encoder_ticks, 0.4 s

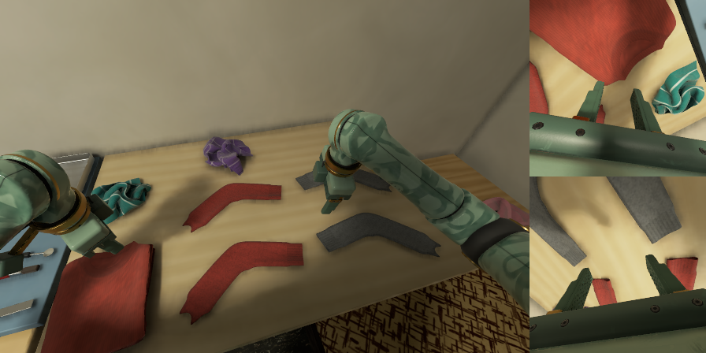R joints 46 41 -33 117 104 -141 24, 484 -256 890, 21 -1 -98, -95 25 -21, 78. L joints 54 41 -42 121 110 -142 56, 471 219 909, 22 0 -98, 80 58 18, 40. Torso joints 279. Base. Head -15 45. Camera 169 -21 1317, 68 -18 -71, -26 -97 0
2574,2514,1672,3378,3235,446,2316,78,2661,2516,1566,3423,3295,435,2680,40,279,0,0,2048,1878,2561

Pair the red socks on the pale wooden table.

2656,2377,1620,3168,3188,443,2269,58,2741,2366,1477,3232,3267,444,2683,37,279,0,0,2048,1879,2561
